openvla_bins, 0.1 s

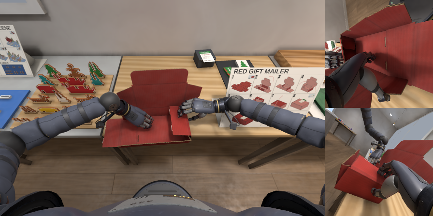R 110 43 659, -59 44 68, -81 -35 -47, 51, tips 15 14 124, 21 80 125, 5 80 125, -12 80 122, -28 82 109. L -125 50 709, 0 -3 100, -76 -64 -2, 96, tips 13 21 118, 16 -117 117, 4 -116 120, -12 -112 119, -28 -109 99. Base. Head 0 56. Camera 1449, 0 -57 -82

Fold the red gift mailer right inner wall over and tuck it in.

128 128 128 128 128 128 133 128 128 128 128 128 128 128 128 128 128 128 128 128 128 128 128 128 128 128 128 128 255 128 128 128 128 128 128 128 128 128 128 128 128 128 128 128 128 128 128 128 128
